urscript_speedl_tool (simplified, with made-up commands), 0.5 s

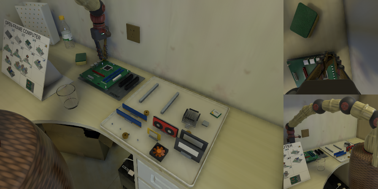R -234 551 935, -2 100 -2, 70 3 71, 17. Base. Camera 1379, 0 68 73, 100 0 0

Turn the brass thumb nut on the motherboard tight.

speedl(in_tool([0.001, 0.001, 0.001, 0.00, 0.00, 0.00]), a=5)
rq_move(206)
set_base([0.000, 0.000, 0.000])
